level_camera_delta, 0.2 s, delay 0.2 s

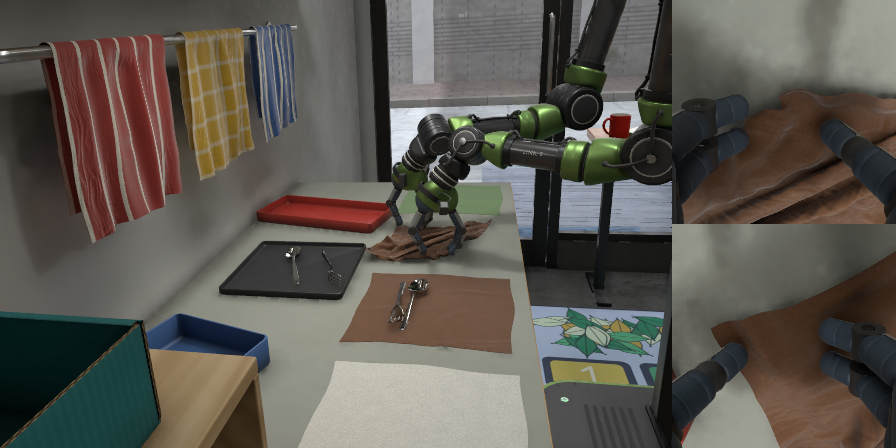R 156 490 1388, 0 100 0, 84 0 -55, 44, tips 0 -32 145, 12 30 147, -12 30 147. L 193 489 1206, 0 100 0, -100 0 6, 44, tips 0 31 146, 12 -30 147, -12 -30 147. Base. Camera 515, -2 33 94, 100 6 0

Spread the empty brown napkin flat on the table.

R500508499500500500501t500499500i500500500m500500500 L500509500500500500501t500500500i500499500m500499500 B500500500
